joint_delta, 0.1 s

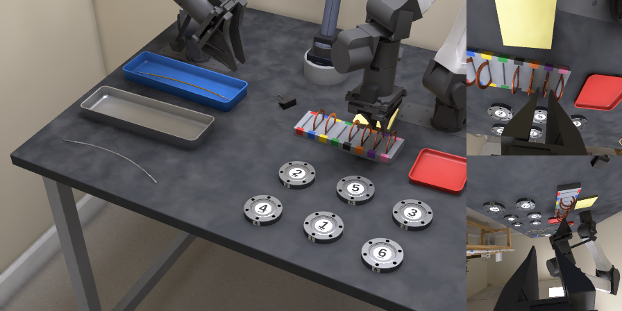R joints 30 -11 112 44 45 -49, 290 -56 179, -1 82 -58, -100 -4 -4, 30. L joints 31 -22 135 58 95 30, 201 207 59, 17 0 -99, 2 100 1, 18. Camera 1346 611 957, -65 -43 -63, -51 86 -5

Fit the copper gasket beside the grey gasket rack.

L487494437554499494500
